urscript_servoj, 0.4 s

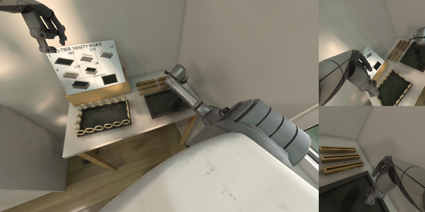R joints 11 34 0 94 -3 -92 73, 554 -590 1001, 2 -2 -100, 31 -95 3, 23, tips 15 22 122, 17 75 124, 7 47 80, -10 44 71. L joints 103 50 -69 111 86 -69 50, 609 -22 1442, 0 1 -100, -77 64 0, 18, tips 15 -25 123, 18 -71 122, 7 -47 79, -11 -44 70. Torso joints 932. Base. Head -38 52. Camera 115 -47 1622, 48 -37 -79, -61 -79 0
servoj([0.1859, 0.5942, -0.0087, 1.6421, -0.0483, -1.6093, 1.2731]) # right
rq_move(198) # right
set_thumb([0.015, 0.022, 0.122]) # right
set_index([0.017, 0.075, 0.124]) # right
set_middle([0.007, 0.047, 0.080]) # right
set_ring([-0.010, 0.044, 0.071]) # right
servoj([1.8030, 0.8676, -1.2079, 1.9453, 1.4946, -1.2012, 0.8713]) # left
rq_move(210) # left
set_thumb([0.015, -0.025, 0.123]) # left
set_index([0.018, -0.071, 0.122]) # left
set_middle([0.007, -0.047, 0.079]) # left
set_ring([-0.011, -0.044, 0.070]) # left
set_torso([0.932])
set_base([0.000, 0.000, 0.0000])
set_head([-0.6571, 0.9149])

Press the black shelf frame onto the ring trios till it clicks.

servoj([0.2589, 0.6172, 0.0314, 1.3870, -0.0279, -1.5116, 1.3068]) # right
rq_move(213) # right
set_thumb([0.016, 0.026, 0.122]) # right
set_index([0.018, 0.075, 0.123]) # right
set_middle([0.006, 0.047, 0.080]) # right
set_ring([-0.011, 0.044, 0.071]) # right
servoj([1.6687, 0.7604, -1.2502, 1.9952, 1.3619, -1.0680, 0.7750]) # left
rq_move(211) # left
set_thumb([0.016, -0.026, 0.122]) # left
set_index([0.018, -0.074, 0.123]) # left
set_middle([0.007, -0.047, 0.080]) # left
set_ring([-0.011, -0.044, 0.071]) # left
